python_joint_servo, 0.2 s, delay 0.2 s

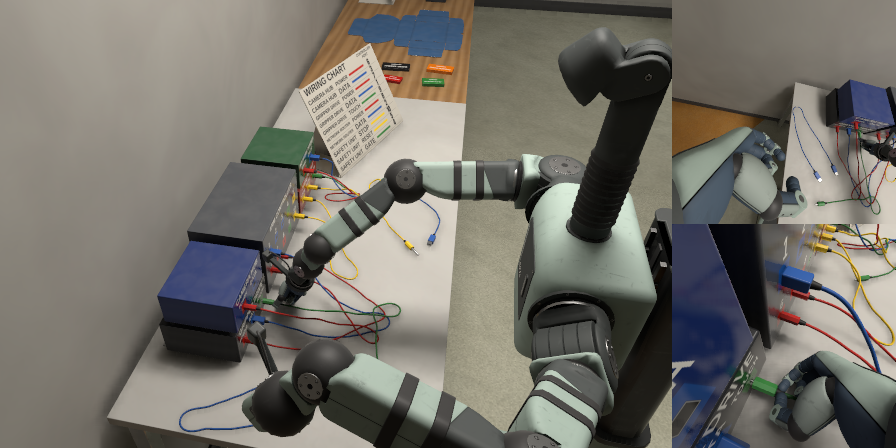R joints 92 -2 42 53 49 -4 88, 645 -94 826, 52 42 -74, -9 -84 -53, 0, tips 12 32 90, 16 44 92, 6 38 53, -8 36 47. L joints 150 63 43 91 67 -42 1, 475 316 1153, -11 -84 -53, -64 -35 69, 15, tips 14 -20 90, 14 -58 92, 5 -36 63, -8 -34 55. Torso joints 762. Base. Camera 278 766 1867, 18 -74 -65, -97 -23 -1
right.servo_j([1.604, -0.043, 0.725, 0.930, 0.859, -0.077, 1.539])
right.gripper.move(0.000)
right.move_thumb(0.012, 0.032, 0.090)
right.move_index(0.016, 0.044, 0.092)
right.move_middle(0.006, 0.038, 0.053)
right.move_ring(-0.008, 0.036, 0.047)
left.servo_j([2.624, 1.103, 0.749, 1.585, 1.161, -0.735, 0.020])
left.gripper.move(0.015)
left.move_thumb(0.014, -0.020, 0.090)
left.move_index(0.014, -0.058, 0.092)
left.move_middle(0.005, -0.036, 0.063)
left.move_ring(-0.008, -0.034, 0.055)
torso.move(0.762)
base.move(0.000, 0.000, 0.000)

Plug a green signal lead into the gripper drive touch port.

right.servo_j([1.580, -0.075, 0.706, 0.830, 0.845, -0.117, 1.508])
right.move_thumb(0.017, 0.052, 0.076)
right.move_index(0.021, 0.024, 0.075)
right.move_middle(0.006, 0.038, 0.052)
left.servo_j([2.610, 1.093, 0.748, 1.572, 1.152, -0.740, 0.018])
left.gripper.move(0.014)
left.move_ring(-0.009, -0.034, 0.055)
